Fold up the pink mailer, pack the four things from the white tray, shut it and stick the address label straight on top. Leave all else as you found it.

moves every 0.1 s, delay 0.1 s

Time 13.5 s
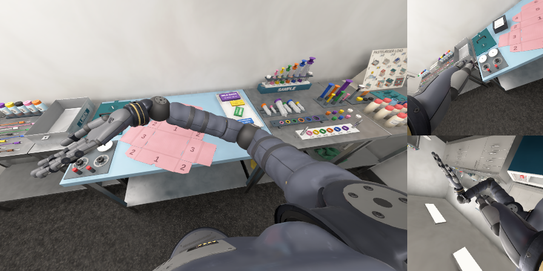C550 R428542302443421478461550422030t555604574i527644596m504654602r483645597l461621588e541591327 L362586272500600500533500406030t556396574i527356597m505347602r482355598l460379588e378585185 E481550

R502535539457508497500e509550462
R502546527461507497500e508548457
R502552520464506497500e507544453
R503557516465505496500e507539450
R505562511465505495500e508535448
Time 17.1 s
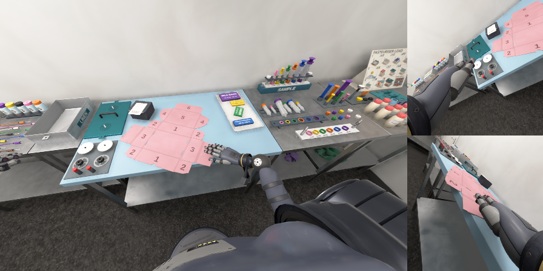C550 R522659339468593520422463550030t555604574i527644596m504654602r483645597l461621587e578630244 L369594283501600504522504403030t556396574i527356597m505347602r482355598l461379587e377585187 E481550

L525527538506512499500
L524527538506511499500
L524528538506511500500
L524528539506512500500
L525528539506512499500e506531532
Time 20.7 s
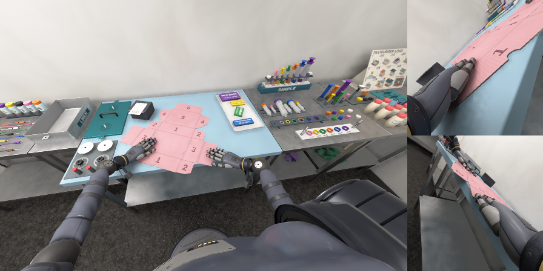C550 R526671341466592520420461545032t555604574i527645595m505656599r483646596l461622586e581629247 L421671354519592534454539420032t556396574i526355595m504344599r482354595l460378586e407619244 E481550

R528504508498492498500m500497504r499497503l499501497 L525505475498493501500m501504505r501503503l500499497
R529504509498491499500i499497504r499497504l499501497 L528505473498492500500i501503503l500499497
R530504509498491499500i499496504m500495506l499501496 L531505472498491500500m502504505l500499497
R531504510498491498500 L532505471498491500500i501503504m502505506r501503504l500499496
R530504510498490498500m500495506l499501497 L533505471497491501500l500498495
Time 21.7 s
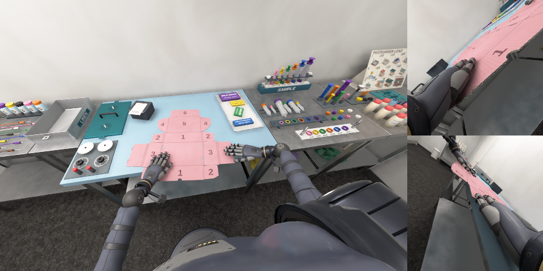C550 R553671350461592508410460517030t555604574i527644596m505654601r482645597l460624584e594622269 L449671328507592539483539410031t556396574i527356596m504346601r482354597l460376584e434633209 E481550

R516505507499494497500 L522506482497494500500i500503503m501506506r500503503e523499482
R513505506499495497500 L519506484497495500500e519499485
R510505504498496498500r499497503 L514505488497496501500i500503504e513499490
R507505503m499493507 L509506492i500503504e508499494
L504506496497499500500i500503503m501506506r501502501e503499498
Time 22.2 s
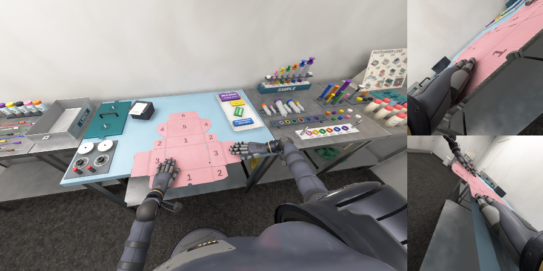C549 R560671354460592504409460506030t555604574i527644596m505654601r482645597l460623585e596618279 L459670320503592540493540409030t556396574i527357597m505347602r482356598l460377585e446632200 E481550

R503505500499500497500m499493507 Lr501502501
Ri499496504 Li499502502m500506506r501502500
R502505500 Li499502502r500501500
R502504500r500497503 L501506498r500501499
R502500500m500493508 L501501499r500501499
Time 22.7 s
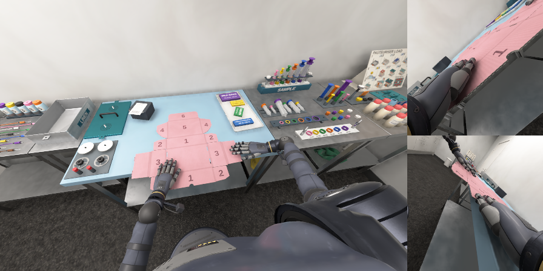C549 R561671354460592503408460505030t555604574i527644597m504654601r482645597l460623585e596618280 L460670319503592540494540409029t556396574i527357597m505347602r483356598l460377585e447632199 E481550

R502496500 L501497499m500506507e493501502
R502493500 L501493499i499503503e489501503
R500490500r500501500 L499491500498502500500i499501501r500499500e484500504
R494485504499503501500i500502498m499496504r500502498 L498491504499511501500i500498499m500502502r500498500e461498512
R487482509498505505500i500503497m500503497r500502498 L496492508500520502500i500497497m500499499e435494522
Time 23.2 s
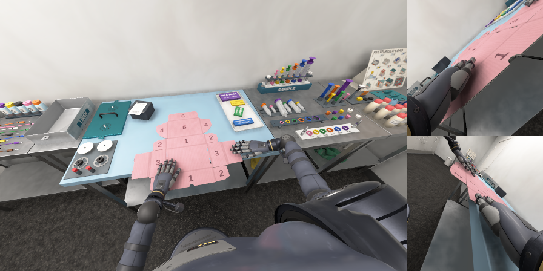C550 R561667353462592503408462506025t555604574i526640600m504648608r482643600l460623585e597617278 L460668318503593538493538408026t556396574i526360600m505351607r483356597l460377585e442632199 E481550

R483480512498506507500m500506494r500502497 L494493509501525502500m500495495r500500501e421486530
R482480512498506507500m500506494r500503497 L493493509501526501500m500495495
R484480511498506507500i500501499m500503496 L494493509501526501500
R485481511499506507500m500501498r500502497 L495494509501526501500
R486482510499506506500r500502498 L495496508500523501500
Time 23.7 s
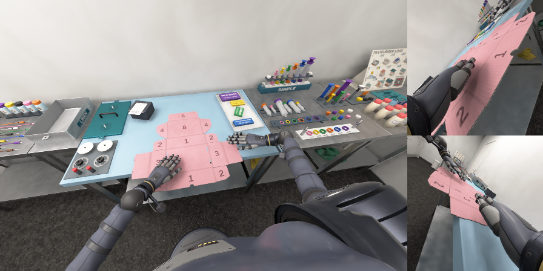C550 R553657359452588504414452517029t555604574i526643597m504653603r482645598l460623585e595619279 L459664323515592535454538420029t556396574i526357597m505347603r483355598l460377585e405623216 E481550

R487484509499505506500r500500499 L494497507500520501500e460460542
R488484509499505506500r500499501 L495498508500520501500e475468536
R488485508499505506500r500499501 L495499510501520501500e490481530
R487484509499505506500 L497499511501520501500
R486483510498505506500 L500502513502522501500
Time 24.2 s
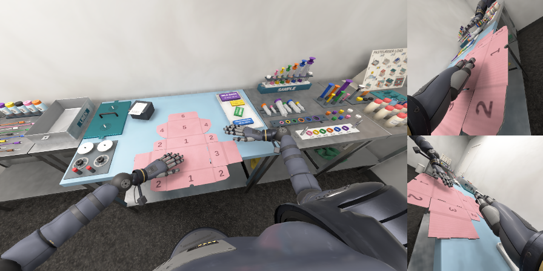C550 R546648364444583507421444525030t555604574i526644597m504653602r482645597l460623585e591621280 L457663326524593529427537442030t556396574i526357597m505347603r483355598l460377585e387606236 E481550

R484481510498505507500 L500504516503525500500
R483481511499506507500 L500507518503526500500
R485482511499506507500 L500507517502524501500
R491488507499504504500 L501504511501516501500
R497495502
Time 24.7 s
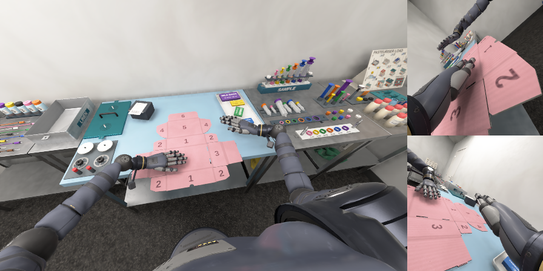C550 R537637370435575511432435535030t555604574i526644597m504654602r482645597l460623585e586623281 L457665335534592519409537484030t556396574i526357597m505347602r483355598l460377585e397608253 E481550

hold
hold
hold
R500501500
L500501500
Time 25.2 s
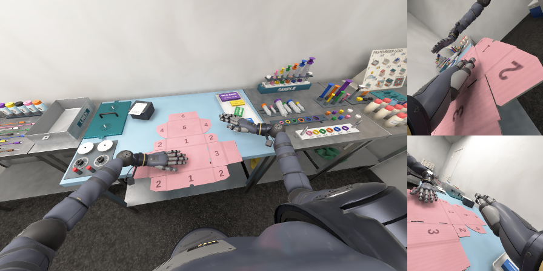C550 R536636371434574512433435536030t555604574i526644597m504654602r482645597l460623585e586623281 L457665336535592517408537489030t556396574i526357597m505347602r483355598l460377585e399607256 E481550

R500501500
hold
hold
hold
Rt512494503i500498502m500499501
Rt529468515i498494505m500494504r501498502
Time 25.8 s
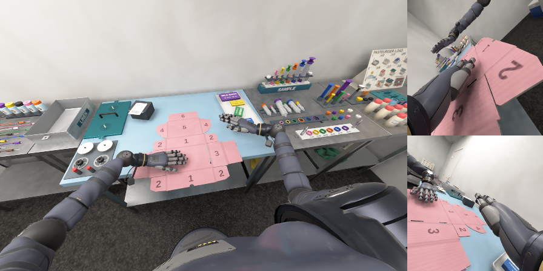C550 R536637371434574512433435536030t555604574i526644597m504654602r482645597l460623585e585623281 L457666336535592517408537488030t556396574i526357597m505347602r483355598l460377585e399608255 E481550

Rt525433532i496492507m500487507r503494504l503501500
Rt493405539i495491507m500482505r504492505l506502499
Rt448397523i497492505m500485501r504489505l508502499
Rt435423503m500491499l506501499
Rt453459492r501495501
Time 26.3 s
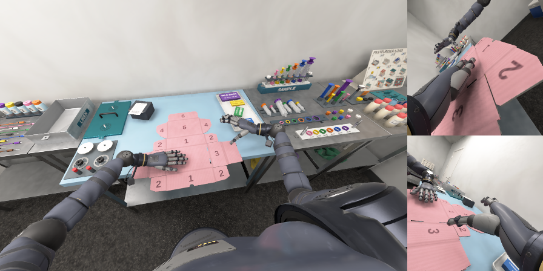C550 R536636371434574512433435536096t564508617i522633606m504634609r486636603l466625584e585623281 L457666336535592517408537488030t556396574i526357597m505347602r483355598l460377585e399608255 E481550

Rt478482490m500499500
hold
hold
Rt499498498e490504501
Re480508502
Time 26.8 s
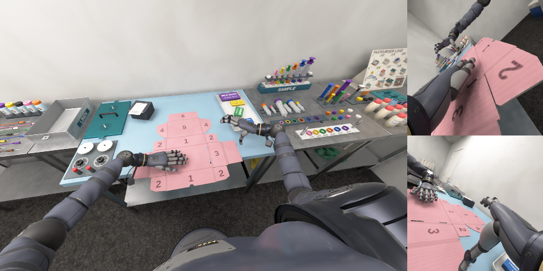C550 R536637371434574512433435536096t516464607i522630607m504631608r487631604l469625583e585623281 L457666336535592517408537488030t556396574i526357597m505347602r483355598l460377585e399608255 E481550

Re476508503
R499500500e481506503
hold
hold
hold
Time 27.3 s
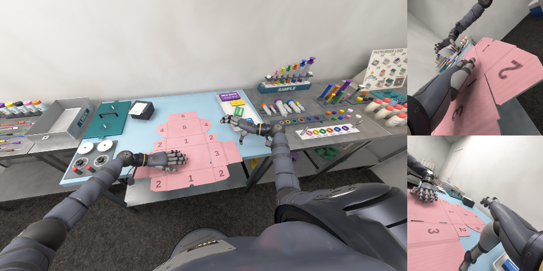C550 R536637370434574512433435537096t515464606i522630607m504631608r487631604l469625583e577626282 L457666336535592517408537488030t556396574i526357597m505347602r483355598l460377585e399608255 E481550

R501499504491503506500t500506506i500492507m500492507r500492507l502494507 L500501500
R501499509482507511500t500512510i500488510m500488510r500488510l503491510 L500503501
R501500511479509513500i500488510m500488510r500488510 L500505501
R502501511479509513500t500509506i500487509m500487509r500488509l501491509 L500505501
R502500510479509513500t500506503i500487508m500487508r500488508l500489509 L501504500
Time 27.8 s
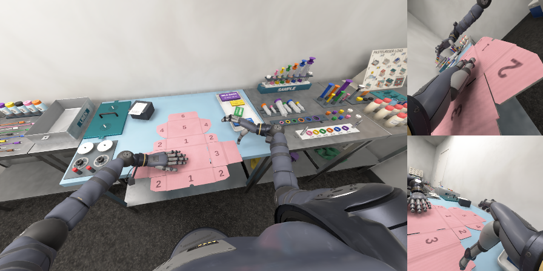C550 R536636373425567503445437555096t515473615i521620616m504620617r487620613l472617592e575626284 L457667336535592517408537488030t556396574i526357597m505347602r483355598l460377585e399608256 E481550

R502500509479508513500t500504502i500492504m500492504r500492505l500489508 L501503500
R501500509479508514500t500504502i500493503m500494503r500493503l500496503 L500504500501499500500
R501500510479509514500t500505503l500497502 L500504501
R501500510479509513500t500507504 L500504500
R502500509479508512500t500501500m500499500 L500504500
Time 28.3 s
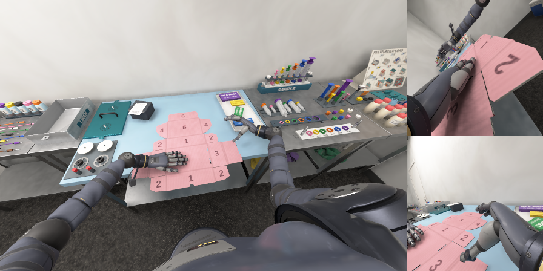C550 R536635378411544493471454584096t515481619i521606623m504608625r487607621l472607601e572626286 L457669336534592518408537488030t556396574i526357597m505347602r483355598l460377585e400609256 E481550

R502501509479508513500t500513503i499492503m500494501 L500505500
R501501509478509513500t500503501i500500501m500499500 L500505501t502501500i501501501m500499498
R500501509478509513500t500508502i500498500m500498500 L500505501502500501500
R500501508479508513500t500495499i500504499m500503500 L500504501504500501500t503501501m499500500
R501501508479508513500t500499500i500501500m500501500 L500503502506500502500t504502502m499501501
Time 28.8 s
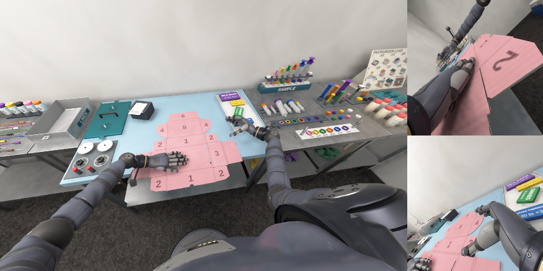C550 R537635383402519495493487599096t515490623i521602625m504604625r487607621l472605602e570627285 L457670337536592519408538488031t556396573i527355595m505345600r483355598l460377585e402610256 E481550

R501500508479509513500t500497500i500505498m500502500 L499502502507500503500t501502503i500502503m500501502
R500500508479509513500i500503499 L499502502508500503500t499501503e495500494
R499501507479508513500t500499500 L499502502508499503500t498501503
R498501507478508513500 L499502502508500503500t498501504i500503504m500501500
R497500507478509513500 L499502503508500503500m500502502
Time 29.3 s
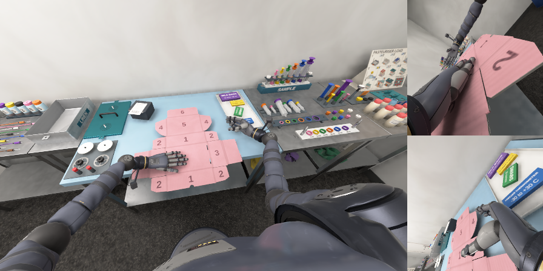C550 R537634388400495508506526596096t515488623i521606624m504606625r487607621l472605602e567628282 L457669339534589530408538493030t556396573i527355595m504346601r483355598l460377585e400610254 E481550

R497500506479509513500 L499502503508499503500m500501500
R497500505479508513500 L499502503508499504500t498501503i500502502
R494500507479505513500 L499502503507500504500t500502503i500501501
R491499509479501512500 L499502503507500503500i501502502m500501501
R484498512480494510500 L499502504508499503500t500502503i501503503m501502502
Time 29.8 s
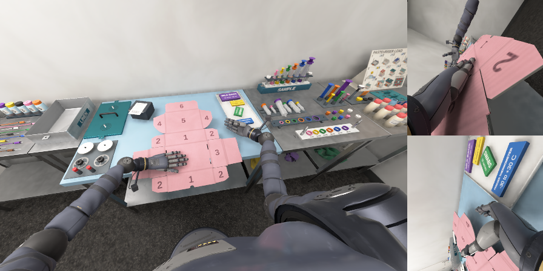C549 R535633392406479527508563577096t515488623i521606624m504606625r487607621l472605602e566630280 L457668340532585541407536498030t555396574i526356596m504347601r483355598l460377585e400612251 E481550

R476498513481487509500 L499502504508499503500
R471497513482483508500 L499502504508499503500i500503504
R467497511483483507500 L498503504507499503500m500502503
R459497510489490505500 L498503503505499503500i500503504
R452497509 Li501502502
